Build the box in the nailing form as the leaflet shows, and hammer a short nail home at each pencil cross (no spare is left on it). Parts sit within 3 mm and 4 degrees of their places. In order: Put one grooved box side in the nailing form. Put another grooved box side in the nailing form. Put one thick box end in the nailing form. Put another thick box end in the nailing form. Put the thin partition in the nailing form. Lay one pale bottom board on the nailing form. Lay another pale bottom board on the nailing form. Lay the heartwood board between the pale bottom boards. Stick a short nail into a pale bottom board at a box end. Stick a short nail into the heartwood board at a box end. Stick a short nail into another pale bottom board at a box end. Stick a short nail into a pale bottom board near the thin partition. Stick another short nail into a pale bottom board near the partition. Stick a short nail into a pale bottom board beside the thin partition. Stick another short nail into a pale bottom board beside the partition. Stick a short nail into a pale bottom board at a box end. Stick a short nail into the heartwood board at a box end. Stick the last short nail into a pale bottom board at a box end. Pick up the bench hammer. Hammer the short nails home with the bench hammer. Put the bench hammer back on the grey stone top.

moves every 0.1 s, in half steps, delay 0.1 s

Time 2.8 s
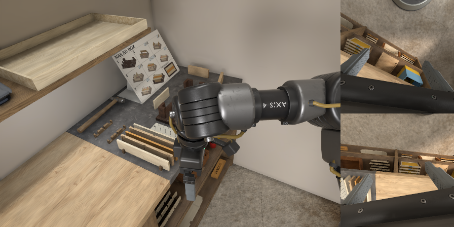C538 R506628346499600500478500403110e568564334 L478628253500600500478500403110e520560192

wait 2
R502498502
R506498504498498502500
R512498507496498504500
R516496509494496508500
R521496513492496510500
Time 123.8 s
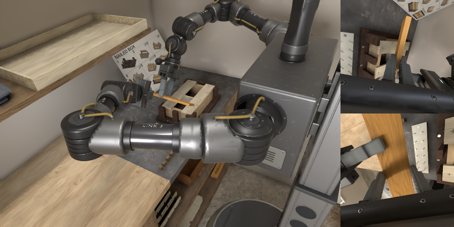C538 R483646467470582452543557570053e556576534 L469645474528556578531418548008e442594358

R500500500500500500490
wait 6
L500498500500502500518
hold
hold
L502500500
hold
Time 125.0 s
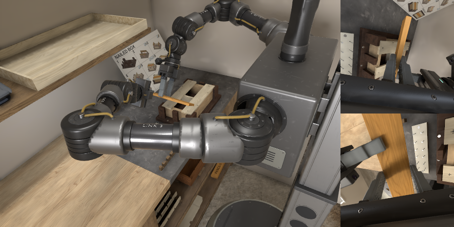C538 R482646467469582452543557570053e556576534 L469644474528556578531418548008e442594358

hold
hold
hold
hold
hold
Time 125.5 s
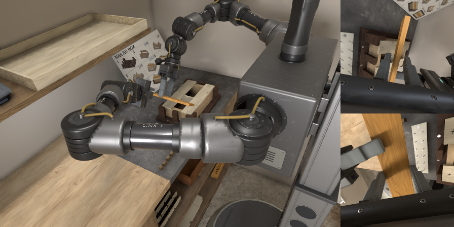C538 R483646467470582452543557570053e556576534 L469644474529556578531418548026e442594358

R502502506 L495492488
R507508514500502500500 L491482474
R511516524502504498500 L488476460502504506500
R517522531502508496500 L488478452505508512500
R520520535502520492500 L494494462509514520500
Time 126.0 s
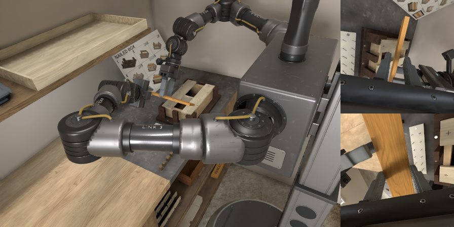C538 R484647470470582452544557570053e557577535 L467642470529556578532418548026e442593354

R522518537501530488500 L501512476513518525500
R523514533503536484500 L507524488515522529500
R523514533503536484500e510488502 L507524488515522531500
R523514529503536484500 L507524488513522529500
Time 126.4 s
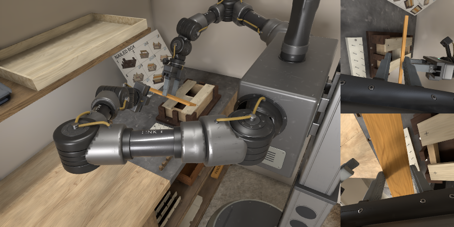C538 R488651477468585459560552561053e561578538 L467643464529555579550421537026e442594348

R523514529503536484500 L507528488513522529500e500508492
R523512529503536484500 L508528490513522529500
R523512533505538484500 L508528490515524531500
R523514531503538484500 L509526488515524529500
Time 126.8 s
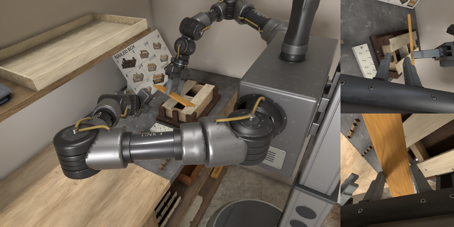C538 R492654482469590468578543545053e563576539 L469648462529554579569431521026e442596346

R523514531503538484500 L509526488515522529500
R523514531503536484500 L509528488513522529500
R523512531503536484500 L509528488513522531500
R523512531503536484500 L509528488515522529500
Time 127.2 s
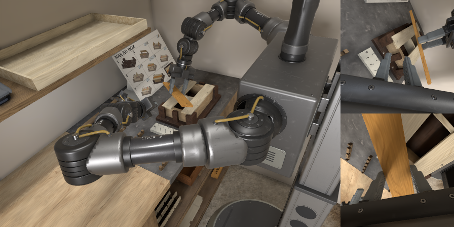C538 R496657488472593478591533525053e564576539 L470653460531552580584445503026e442599344

R523514531503538484500 L509530488515522529500
R523514531503538484500 L509530488515522529500
R523512529503538484500e498492496 L509530486515522529500
R523512529501536484500e498490496 L509530486515524529500
